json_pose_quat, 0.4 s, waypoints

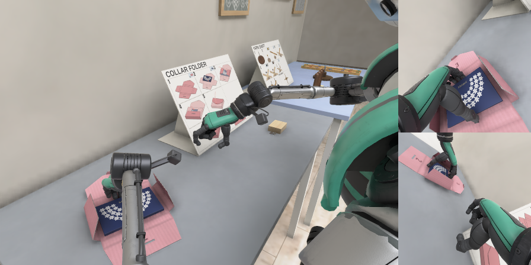R 491 -105 901, 24 4 -97, 71 68 20, 37, tips 15 11 113, 15 83 114, 6 44 74, -10 41 66, -22 39 60. L 552 171 837, 4 -1 -100, -93 37 -4, 96, tips 15 15 122, 21 -96 126, 4 -96 125, -12 -95 121, -28 -92 108. Base. Camera 134 456 1289, 51 -73 -46, -81 -58 1
{"right": {"position": [0.491, -0.105, 0.901], "rotation": [0.104, 0.395, 0.910, 0.067], "gripper": 0.037, "thumb": [0.015, 0.011, 0.113], "index": [0.015, 0.083, 0.114], "middle": [0.006, 0.044, 0.074], "ring": [-0.010, 0.041, 0.066], "little": [-0.022, 0.039, 0.060]}, "left": {"position": [0.552, 0.171, 0.837], "rotation": [0.013, -0.561, 0.828, -0.016], "gripper": 0.096, "thumb": [0.015, 0.015, 0.122], "index": [0.021, -0.096, 0.126], "middle": [0.004, -0.096, 0.125], "ring": [-0.012, -0.095, 0.121], "little": [-0.028, -0.092, 0.108]}, "base": [0.000, 0.000, 0.000]}

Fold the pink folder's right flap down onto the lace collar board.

{"right": {"position": [0.492, -0.105, 0.901], "rotation": [0.106, 0.393, 0.911, 0.068], "thumb": [0.016, 0.011, 0.113], "index": [0.015, 0.083, 0.115], "middle": [0.006, 0.044, 0.075], "ring": [-0.010, 0.040, 0.066], "little": [-0.021, 0.039, 0.060]}, "left": {"position": [0.552, 0.171, 0.835], "rotation": [0.014, -0.557, 0.830, -0.017], "gripper": 0.083, "thumb": [0.015, 0.012, 0.122], "index": [0.021, -0.094, 0.126], "middle": [0.004, -0.094, 0.125], "ring": [-0.012, -0.095, 0.122], "little": [-0.028, -0.093, 0.108]}}
